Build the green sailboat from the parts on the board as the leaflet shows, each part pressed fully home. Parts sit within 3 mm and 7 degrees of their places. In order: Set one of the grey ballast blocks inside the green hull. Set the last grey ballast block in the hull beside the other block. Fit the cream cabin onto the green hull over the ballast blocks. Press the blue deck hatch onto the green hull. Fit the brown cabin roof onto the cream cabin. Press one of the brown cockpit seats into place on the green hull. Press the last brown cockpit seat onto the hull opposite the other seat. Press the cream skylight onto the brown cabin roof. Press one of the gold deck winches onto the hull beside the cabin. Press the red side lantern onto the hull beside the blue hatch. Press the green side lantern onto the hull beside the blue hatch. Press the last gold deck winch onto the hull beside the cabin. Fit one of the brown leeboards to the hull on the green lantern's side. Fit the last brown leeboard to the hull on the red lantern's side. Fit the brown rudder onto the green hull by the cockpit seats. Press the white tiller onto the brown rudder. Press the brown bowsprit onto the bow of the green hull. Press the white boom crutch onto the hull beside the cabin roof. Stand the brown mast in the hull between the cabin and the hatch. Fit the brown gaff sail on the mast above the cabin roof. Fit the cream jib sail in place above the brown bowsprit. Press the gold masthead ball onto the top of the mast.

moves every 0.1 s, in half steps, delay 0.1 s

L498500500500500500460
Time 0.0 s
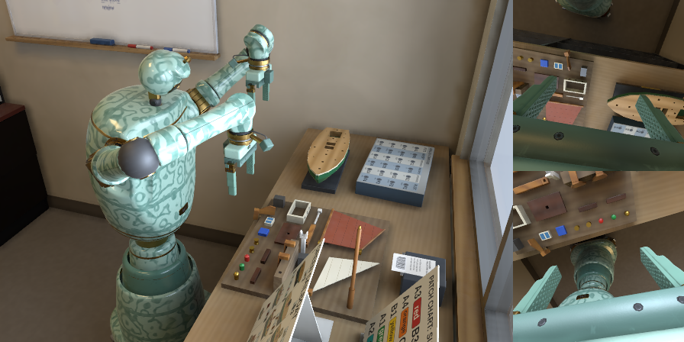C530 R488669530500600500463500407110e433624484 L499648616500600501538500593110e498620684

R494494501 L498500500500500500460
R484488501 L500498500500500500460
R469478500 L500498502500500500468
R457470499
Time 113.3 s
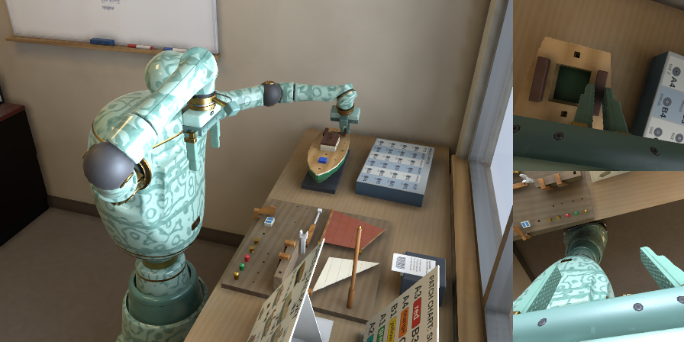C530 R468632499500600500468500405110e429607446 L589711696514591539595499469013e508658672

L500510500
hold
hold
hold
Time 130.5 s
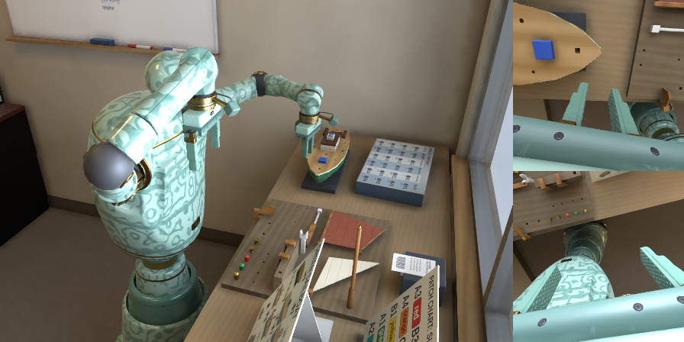C530 R468632499500600500468500405110e429608446 L538697616499600500448500414030e503650678

L444508397498512502500
L446512397498510502500
L445512399500510500500
L445514399500512500500
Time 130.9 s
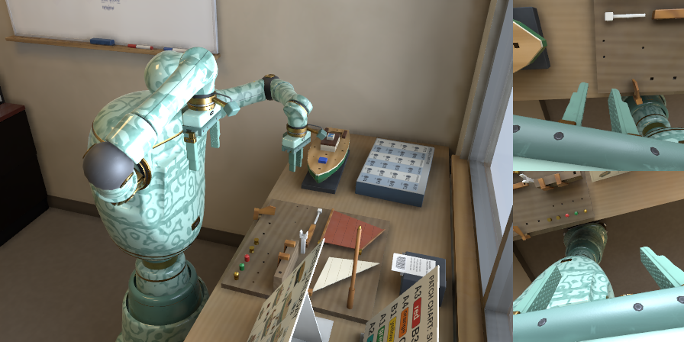C530 R468632499500600500468500405110e429607446 L527699595499600500442500419030e514651665

L445516399498512502500
L446518397498512502500
L445520399498510500500
L445522401498510500500
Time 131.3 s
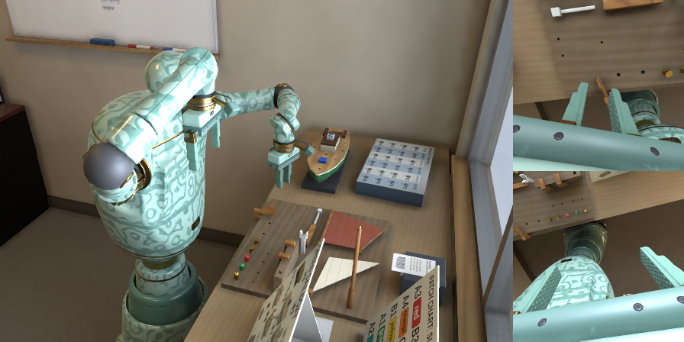C530 R468632499500600500468500405110e429607446 L515703575499600500435500424030e523654644

L447524401498510502500
L446528403500512502500
L448534406500512500500
L449540408498510500500
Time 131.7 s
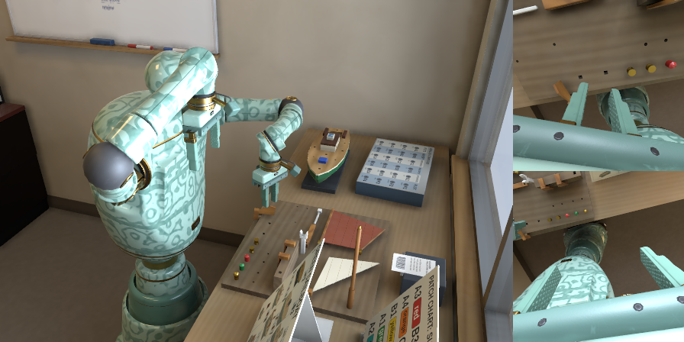C530 R468632499500600500468500405110e429607446 L504708555498600501429499429030e527658621

L456544417498508500500
L463548431498508500500
L474548448498506500500
L481546463498504500500
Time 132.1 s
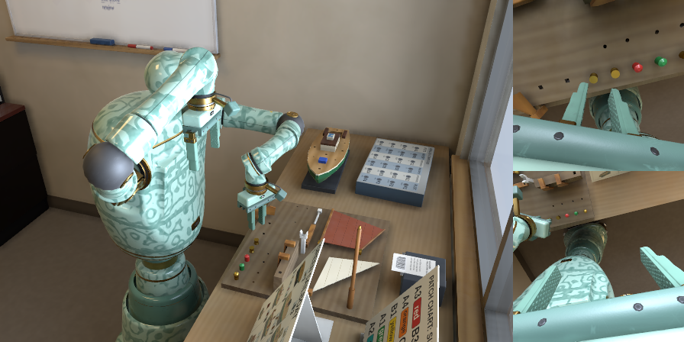C530 R468632499500600500468500405110e429607446 L495716540499600501426499433030e525663608

L490540480
L494532491
L498518498
hold
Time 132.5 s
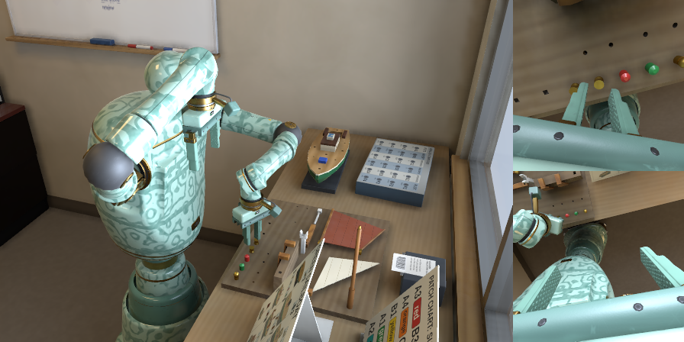C530 R468632499500600500468500405110e429608446 L492725535499600500425499434030e523669602

hold
hold
L498506502
L496516501
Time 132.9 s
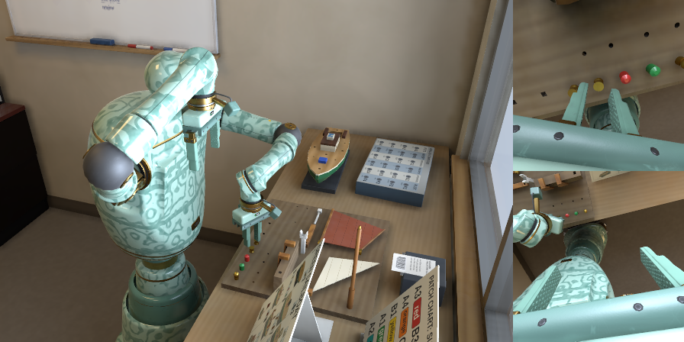C530 R468632499500600500468500405110e429608446 L492726535499600500425499434030e523669602

L498526502
L500528500
L500526500
L498522502
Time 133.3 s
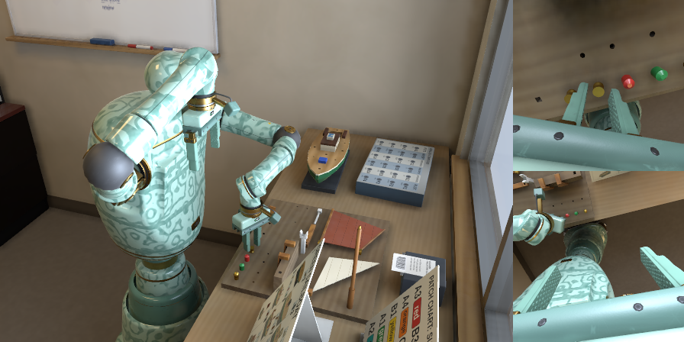C530 R468632499500600500468500405110e429608446 L492731535499600500425499434030e522672602

L500516500
L500510500
hold
hold
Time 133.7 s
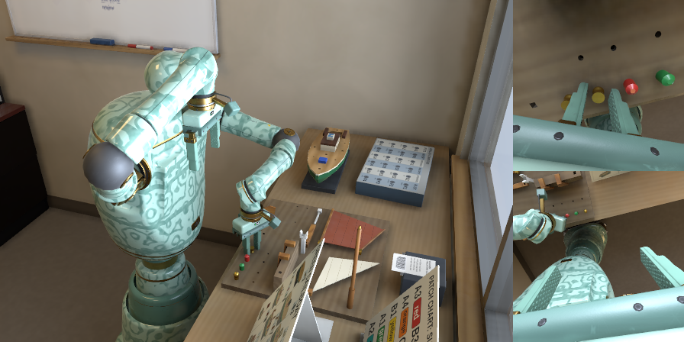C530 R468632499500600500468500405110e429608446 L492734535499600500425499434030e521674603

L500498502500500500470
hold
L500500500
hold
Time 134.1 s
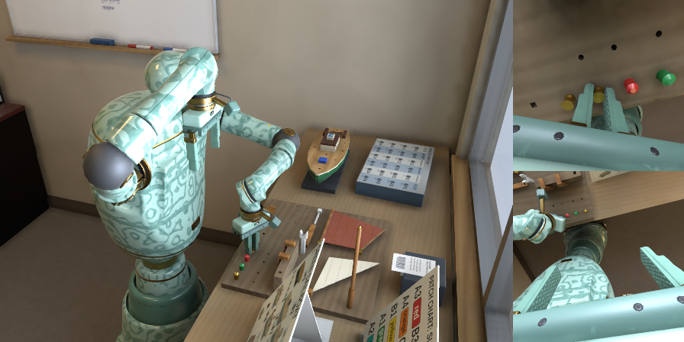C530 R468632499500600500468500405110e429608446 L492734535499600500425499434015e521674603

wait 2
L500490500
L500478500e502496502
L500460502
L501446504
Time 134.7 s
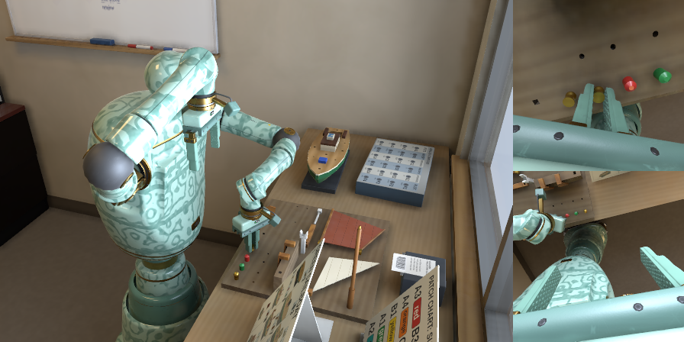C530 R468632499500600500468500405110e429607446 L492731535499600500425499434015e522673603

L506432511
L514422521500498500500
L523414537500496500500
L532414552500494500500
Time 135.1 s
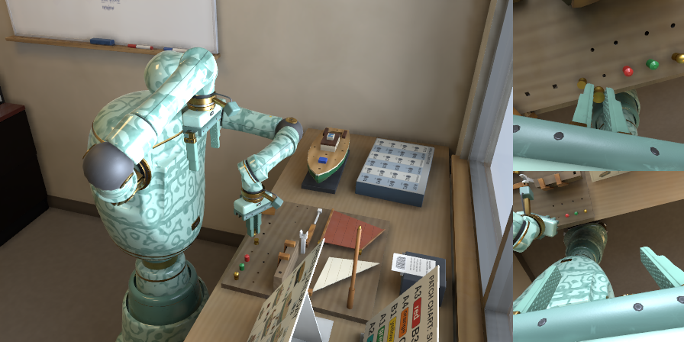C530 R468632499500600500468501405110e429608446 L495714539499600499425499433015e525662607

L540418565500492500500
L544428572502492502500
L547438579502492500500
L550444584502492500500
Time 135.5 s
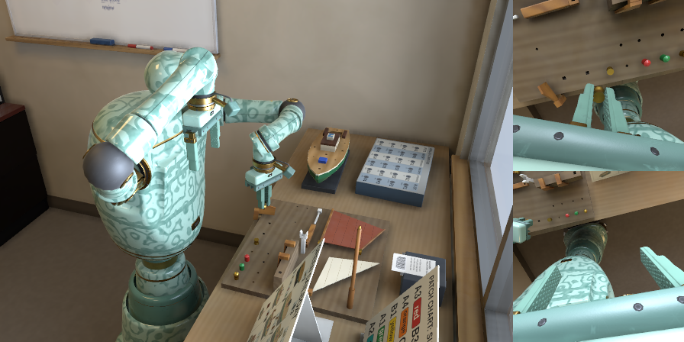C530 R468632499500600500468501405110e429608446 L505699554499600499429498429015e527652624

L553450588502490500500
L555456589502490500500
L557462591500490500500
L556466593500490500500
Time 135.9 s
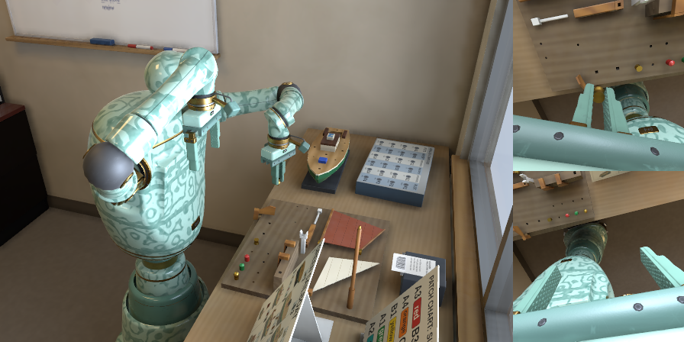C530 R468632499500600501468501405110e429608446 L516690572499600499434498425015e523646645

L558472594502490500500
L558474594502490500500
L558478594502490500500
L558482596502490498500
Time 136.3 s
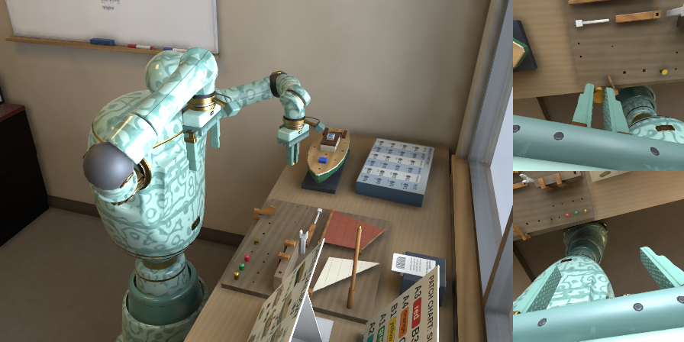C530 R468632499500600501468501405110e429608446 L529684591498600499440498420015e515643662

L560486596500490498500
L560488596500490500500
L562490598502488500500
L562494598502488498500
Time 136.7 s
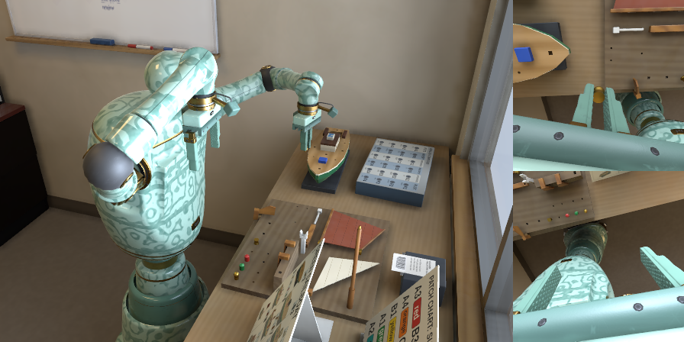C530 R468632499500600500468501405110e429608446 L541681610499600499446498416015e507642673

L560498596502490498500
L560500596502490498500
L560504596502490500500
L562508598502490500500
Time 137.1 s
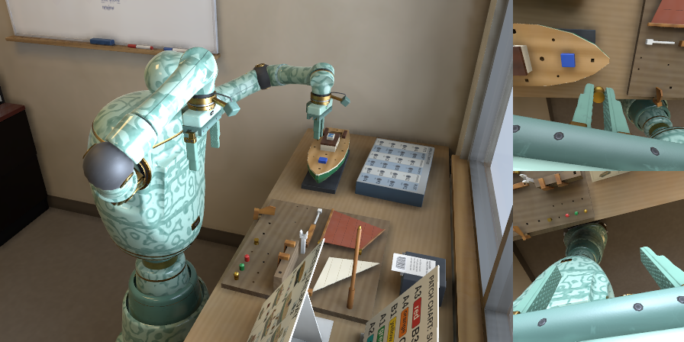C530 R468632499500600500468501405110e429608446 L552681628499600499451499413015e502642678

L562512598502490498500
L560516596502490498500
L560520596502490498500
L560524596502490498500
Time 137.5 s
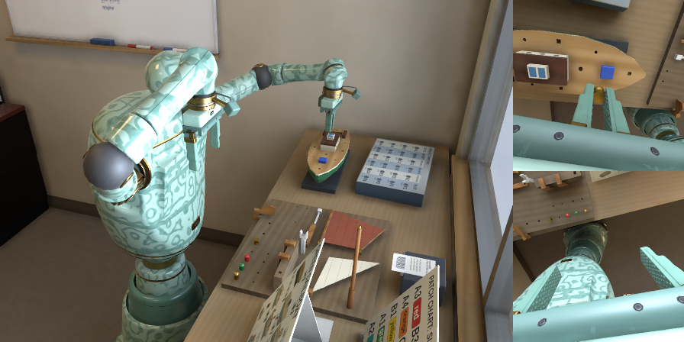C530 R468632499500600500468500405110e429608446 L567684650499600499458498409015e501643679

L558530594502490498500
L555538589502490498500
L553546582502490498500
L546552573502492498500
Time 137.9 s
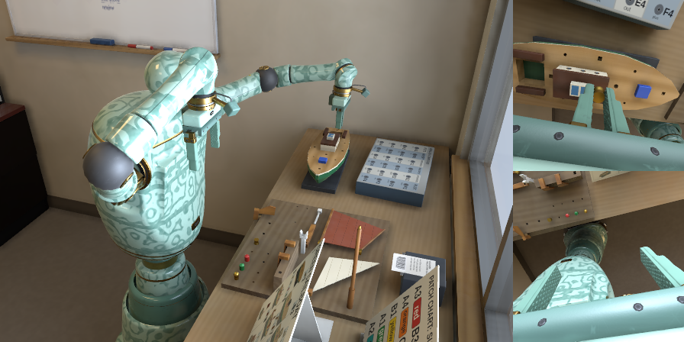C530 R468632499500600500468500405110e429607446 L579692668499600498465498406015e507645674

L537554559502494498500
L527554546502496498500
L520552531
L512546519502498498500
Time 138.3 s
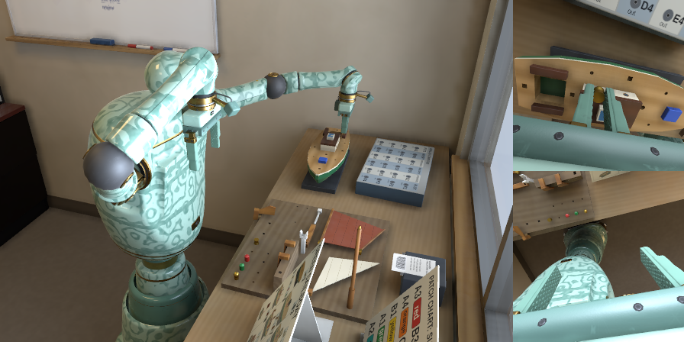C530 R468632499500600500468500405110e429607446 L585703677499600498468498405015e513649665

L506536509
L503526505
hold
hold
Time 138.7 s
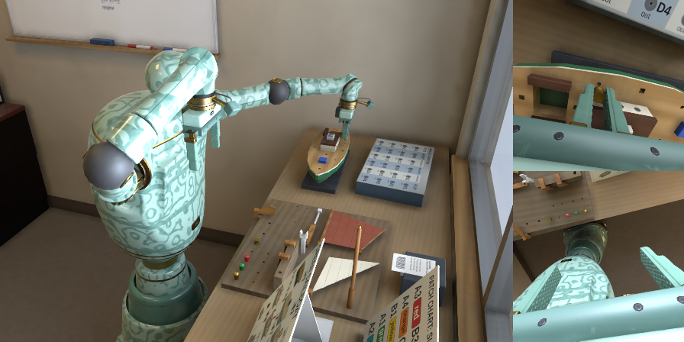C530 R468632499500600500468500405110e429607446 L586709679500600499469499405015e515652663

hold
L498500500
hold
hold
hold
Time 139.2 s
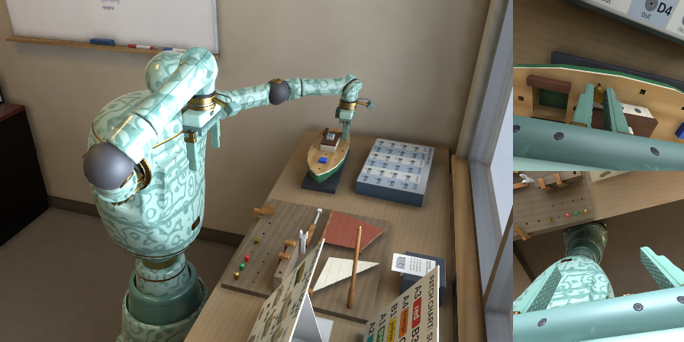C530 R468632499500600500468500405110e429607446 L586709679500600499469499405015e515652663

L498502500
L498508498502500502500
L500510498
L500510498
L500510502
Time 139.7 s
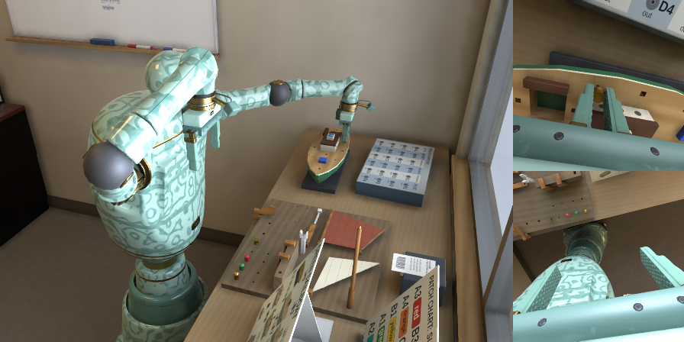C530 R468632499500600500468500405110e429607446 L586711678499600500469500405015e516653662

L498510502
L500510500
L500510500
hold
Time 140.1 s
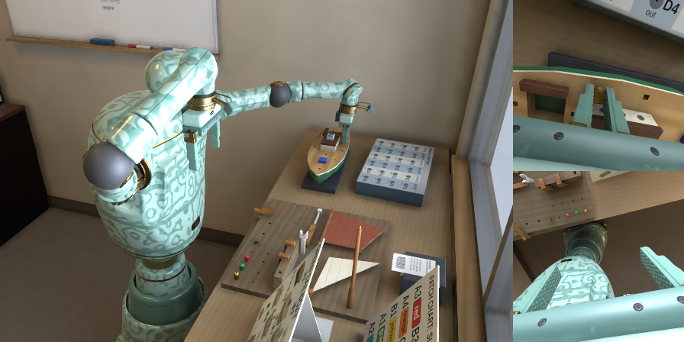C530 R468632499500600500468500405110e429607446 L586713678499600500469500405015e516654661

L498502500
hold
hold
L500506500
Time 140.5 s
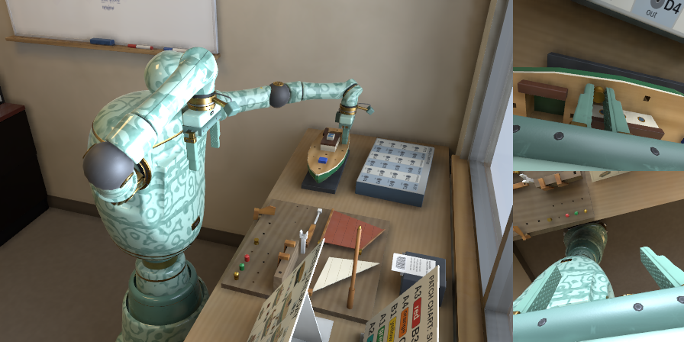C530 R468632499500600500468500405110e429607446 L586713678499600500469500405015e516654662

L500510500
L500516500
L500520500
hold
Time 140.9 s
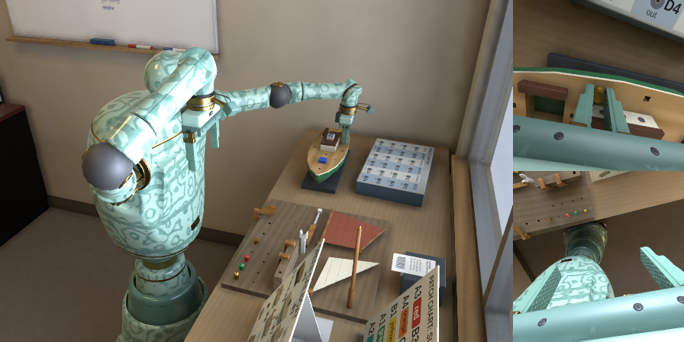C530 R468632499500600500468501405110e429607446 L586714678499600500469500405015e516655661

hold
L500508500
L498498500
hold
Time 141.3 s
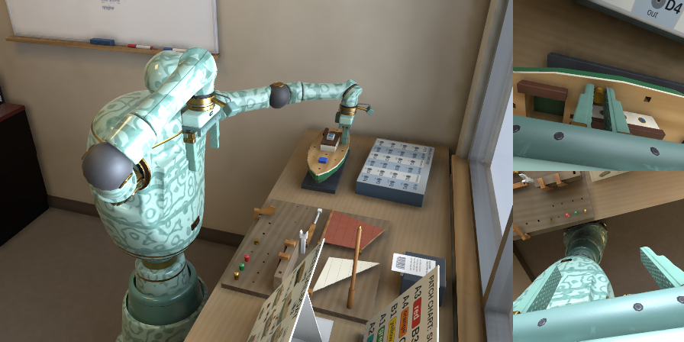C530 R468632499500600500468500405110e429608446 L586714679499600500469500405015e516655662

L498496500498500500500
hold
hold
L500496498500500500510
L500496498500500500508
